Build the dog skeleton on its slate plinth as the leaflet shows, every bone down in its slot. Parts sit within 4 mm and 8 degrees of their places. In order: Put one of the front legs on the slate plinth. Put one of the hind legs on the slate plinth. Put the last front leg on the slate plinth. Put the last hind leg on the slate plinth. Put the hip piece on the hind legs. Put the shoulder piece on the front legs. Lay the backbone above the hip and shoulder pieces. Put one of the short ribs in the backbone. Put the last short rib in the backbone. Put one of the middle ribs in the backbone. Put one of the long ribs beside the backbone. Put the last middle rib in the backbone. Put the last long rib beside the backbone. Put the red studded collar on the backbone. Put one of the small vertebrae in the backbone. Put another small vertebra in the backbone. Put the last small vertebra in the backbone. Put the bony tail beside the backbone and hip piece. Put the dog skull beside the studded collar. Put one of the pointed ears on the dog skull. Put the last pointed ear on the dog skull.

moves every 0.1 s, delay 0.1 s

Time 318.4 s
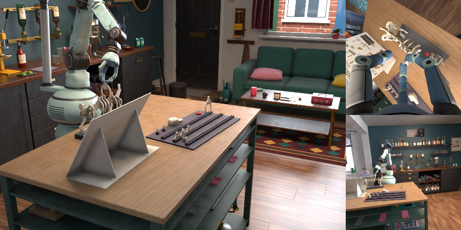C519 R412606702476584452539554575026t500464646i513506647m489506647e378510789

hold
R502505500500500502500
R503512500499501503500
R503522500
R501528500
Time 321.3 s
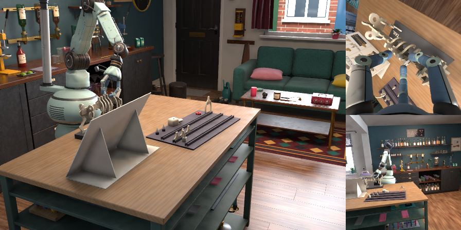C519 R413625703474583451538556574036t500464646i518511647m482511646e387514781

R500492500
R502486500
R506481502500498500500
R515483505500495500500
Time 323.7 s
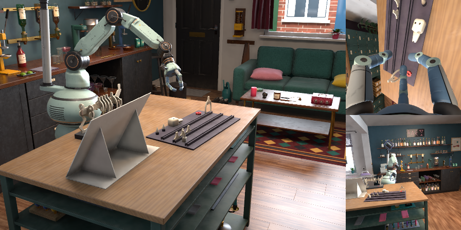C519 R513625735534576445461564566036t500464646i518511647m482511646e420535792

R548505515499485499500
R549506515499485499500
R549506515498485498500
R548506515498485498500
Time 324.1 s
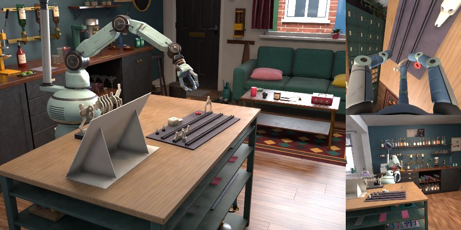C519 R532627741544576452449566556036t500464646i518511647m482511646e426543792

R546507514499485499500
R537510511499488499500
R527512508499491499500
R515511504500495499500
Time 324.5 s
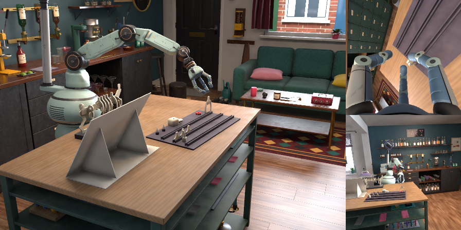C519 R551631747554574460440567543036t500464646i518511647m482511646e436559791

R507509501500498499500
hold
R500501500
hold
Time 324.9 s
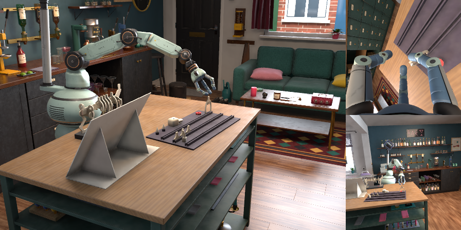C519 R553633747555574461440568542036t500464646i518511647m482511646e437562791

hold
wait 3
R500503501
R499508501
R499513501
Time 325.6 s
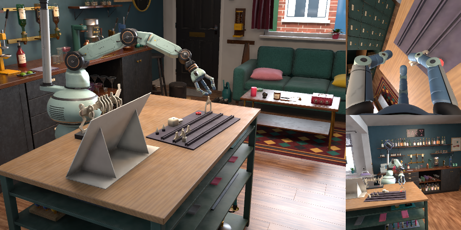C519 R552634747556573461440568542036t500464646i518511647m482511646e437562791

R500515501
R500513500
R500508500
hold
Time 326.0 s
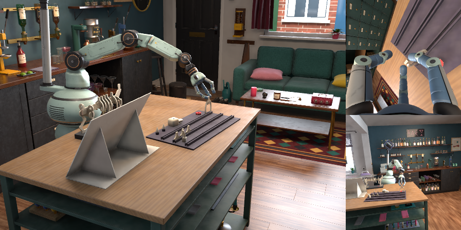C519 R552639748556573461440568542036t500464646i518511647m482511646e438564791

R500501500
hold
hold
Ri495497500m505497501
hold
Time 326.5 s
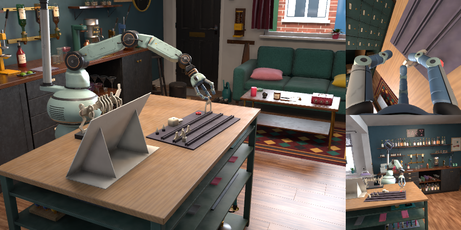C519 R552640748556573461440568542036t500464646i518510647m482511646e438564791

Ri494497500m505497500
Rm504498499
hold
Ri497498499m504498499
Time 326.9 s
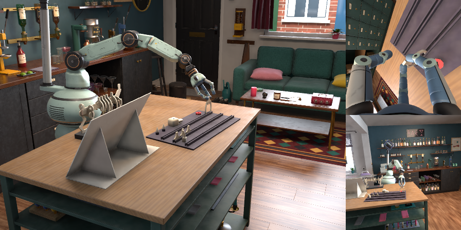C519 R552640748556573461440568542029t500464646i513508647m486508647e438564791

Ri496498498m506497498
Ri494497497m507496497
Ri493498496m508496497
Ri492499496m508497497
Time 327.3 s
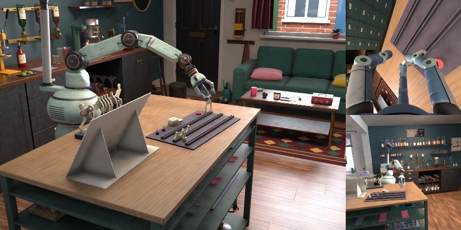C519 R552640748556573461440568542026t500464646i513506647m488505647e438564791

Ri491500496m509499496
hold
R499499500
R499496500
R500491500
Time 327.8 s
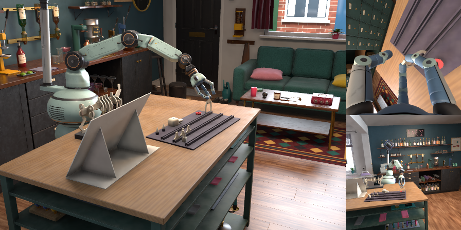C519 R552640748556573461440568542026t500464646i513506646m488505647e438564791

R500483500
R499477499
R494471497500502500500
R488467494501504499500
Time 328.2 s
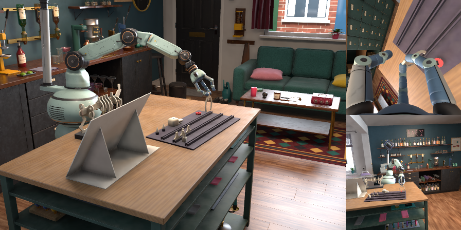C519 R552633748556573461440568542026t500464646i513506646m488505647e437561791

R479464490501507499500
R472462486501509499500
R468461484501511498500
R466461483502512498500
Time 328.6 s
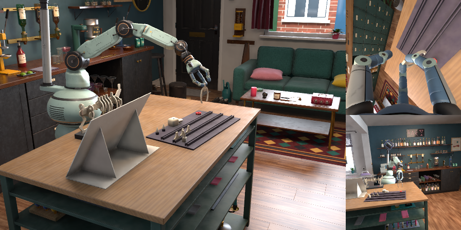C519 R542616742553573456446568549026t500464646i513506646m488505647e427544791

R466461483502512498500
R465461482502512499500
R464463482502512499500
R463467482502512499500
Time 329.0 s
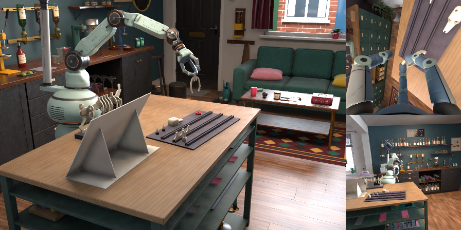C519 R526599735547573450458568560026t500464646i513506646m488505647e416531792

R459473481501513499500
R456480482501514500500
R453485482502515501500
R452488482502515501500
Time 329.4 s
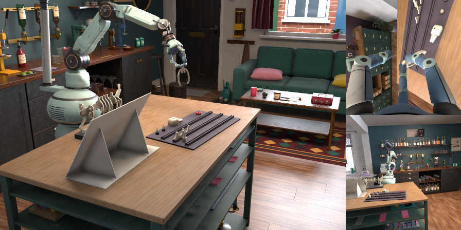C519 R510590728539573444470568567026t500464646i513506646m488505647e407524793

R451488481501516500500
R451488482501516499500
R451487482500516499500
R451486482500517499500
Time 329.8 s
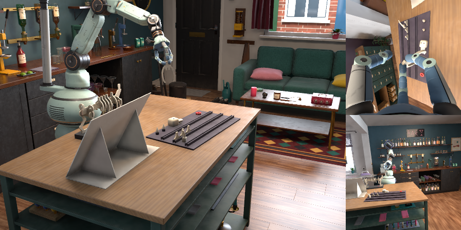C519 R489584720527574438487566574026t500464646i513506646m488505647e396516794

R452489484500517499500
R451493486499516499500
R450500489500516501500
R450507492500515503500
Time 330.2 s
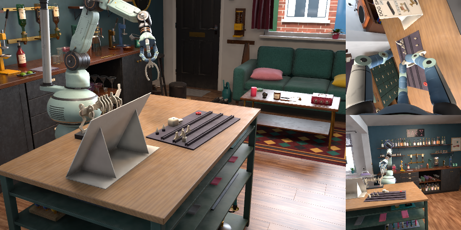C519 R467580713513573433507566574026t500464646i513506646m488505647e386512796

R450513494501515504500
R449517495501515504500
R449517496501515505500
R449518496501515505500
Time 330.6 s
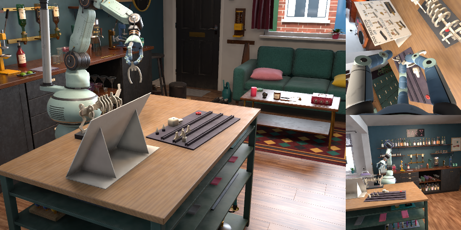C519 R442586710493574434522566572026t500464646i513506646m488505647e379509797

R451518496501514505500
R453518496501513504500
R463519497501511503500
R474520498501508503500
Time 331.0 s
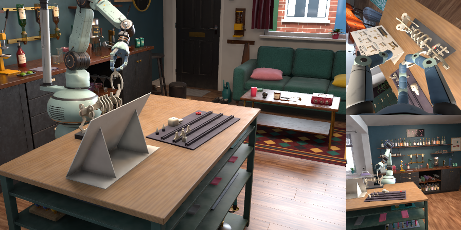C519 R420593708476574438532567567026t500464646i513506646m488505647e376508796

R486517499
R495512499500502501500
hold
R500502500
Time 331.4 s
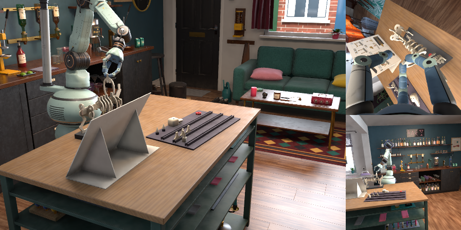C519 R415600708470574440535567566026t500464646i513506646m488505647e378509795

hold
hold
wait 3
R501505500501498502500
R501511500501496503500
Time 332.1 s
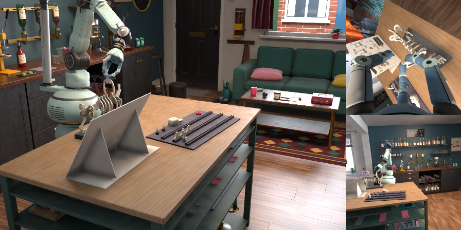C519 R415600708470574440534567566026t500464646i513506646m488505647e378509794

R501522500501497502500
R501530500
R500533500
R500531500
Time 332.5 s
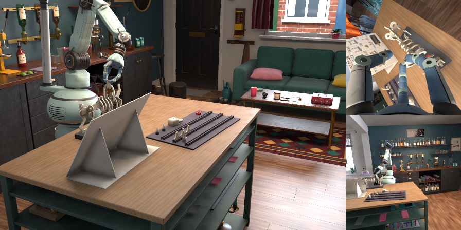C519 R415611708470574440530567568026t500464646i513506646m488505647e384511790

R500523500500499500500
R500514500
R500510500
R500509500
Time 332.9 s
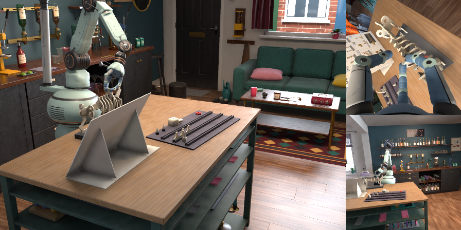C519 R415620708470574440530567568026t500464646i513506646m488505647e388513787

R500510500
R500511500
R500509500
R500506500
